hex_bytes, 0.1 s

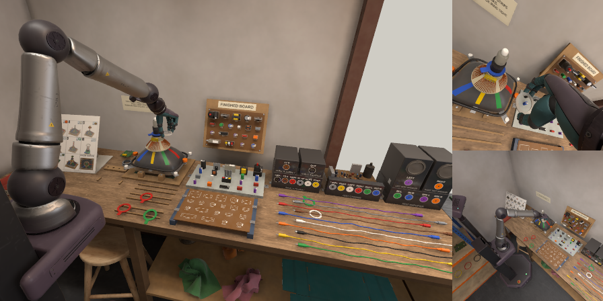R -258 439 1003, -1 100 0, 37 0 93, 45, tips 15 16 124, 24 77 125, 6 76 125, -10 42 56, -22 42 51. Base. Camera 708, 1 46 89, 100 -3 0

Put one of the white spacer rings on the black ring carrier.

8AF88A74D808812820AED800800800800800800800800800800800800800800800800800800
